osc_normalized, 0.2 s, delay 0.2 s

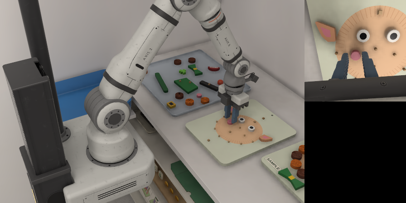R 528 1 881, 0 0 -100, 11 -99 0, 26. Base. Camera -240 -937 1808, 35 73 -58, 89 -45 -3

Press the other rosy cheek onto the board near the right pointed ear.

[0.001, 0.265, 0.027, -0.001, -0.001, 0.229, 0.43, 0.000, 0.000, 0.000]
